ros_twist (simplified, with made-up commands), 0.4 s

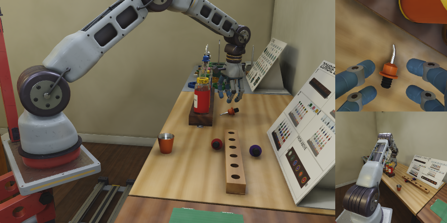R 1008 -37 84, 4 11 -99, 22 97 12, 37, tips 18 -26 147, 18 26 147, -18 26 147, -18 -27 147. Base. Camera 148 -830 400, 54 78 -31, 82 -57 -1

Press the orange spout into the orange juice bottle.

twist: {linear: {x: 0.000, y: 0.000, z: -0.003}, angular: {x: 0.00, y: 0.00, z: -0.01}}
gripper: {position: 0.037}
thumb: {thumb_x: 0.000, thumb_y: 0.000, thumb_z: 0.000}
index: {index_x: 0.000, index_y: 0.000, index_z: 0.000}
middle: {middle_x: 0.000, middle_y: 0.000, middle_z: 0.000}
ring: {ring_x: 0.000, ring_y: 0.000, ring_z: 0.000}
cmd_vel: {linear: {x: 0.000, y: 0.000}, angular: {z: 0.000}}
